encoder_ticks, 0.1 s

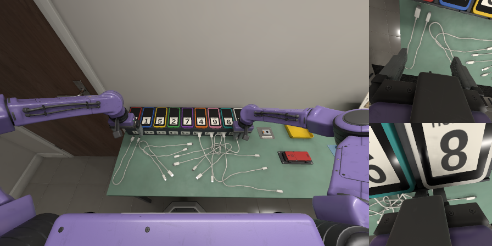R joints 96 43 44 84 -61 -60 51, 518 -304 839, -3 0 -100, -1 -100 0, 15. L joints 122 53 41 113 -59 -74 70, 460 258 978, 0 0 -100, 0 -100 0, 94. Torso joints 839. Base. Head 0 55. Camera 122 0 1544, 57 0 -82, 0 -100 0
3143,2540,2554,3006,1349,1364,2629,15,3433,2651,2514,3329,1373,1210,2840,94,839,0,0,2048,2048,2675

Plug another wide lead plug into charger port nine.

3126,2516,2568,2956,1374,1357,2604,0,3429,2647,2516,3322,1376,1211,2836,94,839,0,0,2048,2048,2675
